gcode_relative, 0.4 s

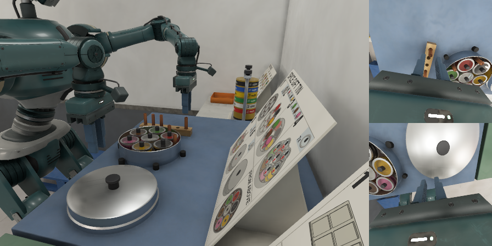R 347 -199 111, -1 0 -100, 1 -100 0, 20. L 472 158 101, 1 0 -100, -1 -100 0, 25. Base. Camera 676 -642 365, -24 90 -36, 97 26 0

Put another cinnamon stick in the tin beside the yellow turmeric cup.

T1 G91 G1 X20.0 Y-15.1 Z-3.4 A0.0 B0.0 C0.0 S45.3
T2 G91 G1 X-2.1 Y0.5 Z-14.5
